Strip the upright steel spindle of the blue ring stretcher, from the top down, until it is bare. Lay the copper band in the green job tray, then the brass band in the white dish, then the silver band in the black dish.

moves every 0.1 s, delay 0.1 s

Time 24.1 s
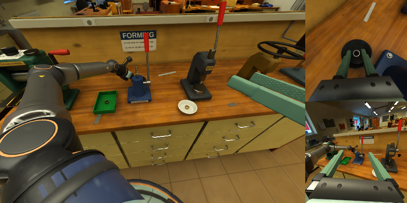C544 R543532294447507585583525550080e601593233 L479619421548570553574500433033e418556329

L492459498500501500540
L498457501500500500540
L503459502500499501534
L507464500500499501500
L507474499500499500500
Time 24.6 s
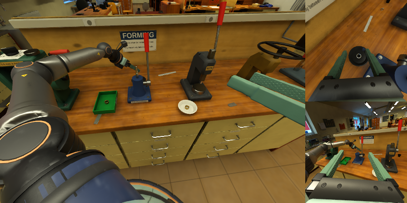C544 R543532294447507585583525550080e601593233 L477597420548571552574500433064e413552326

L505485500
L502493500
hold
L500500500
hold
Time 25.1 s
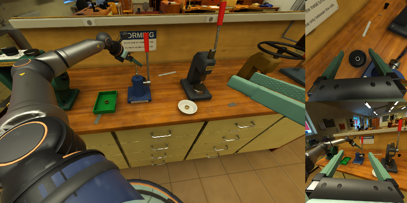C544 R543532294447507585583525550080e601593233 L479589420547571553574500433080e414551327

hold
hold
hold
hold
hold
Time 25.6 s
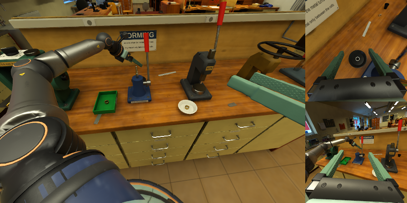C544 R543532294447507585583525550080e601593233 L479589420547571553574500433080e414551327

hold
hold
hold
hold
hold
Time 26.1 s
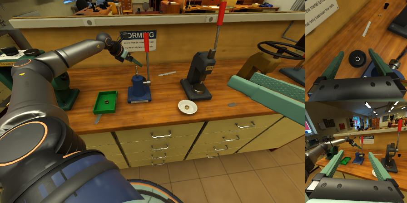C544 R543532294447507585583525550080e601593233 L479589420547571553574500433080e414551327

done
